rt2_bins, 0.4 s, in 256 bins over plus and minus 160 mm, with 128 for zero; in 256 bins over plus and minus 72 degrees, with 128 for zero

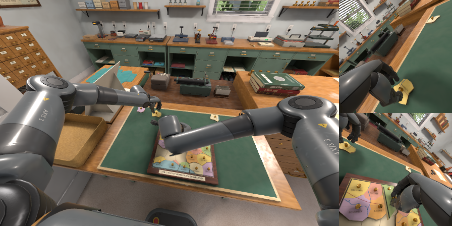R 468 11 923, -6 -1 -100, 86 -51 -4, 1, tips 17 40 123, 25 59 124, 6 56 124, -14 43 57. L 703 200 879, 0 0 -100, -87 50 0, 27, tips 17 -25 123, 25 -69 125, 6 -68 125, -13 -40 66. Base. Camera 131 13 1441, 70 11 -71, 15 -99 0

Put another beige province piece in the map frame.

0 89 189 112 128 129 117 255 128 128 128 128 128 128 128 128 128 128 128 128 128 128 128 128 128 128 182 128 128 128 128 128 128 128 128 128 128 128 128 128 128 128
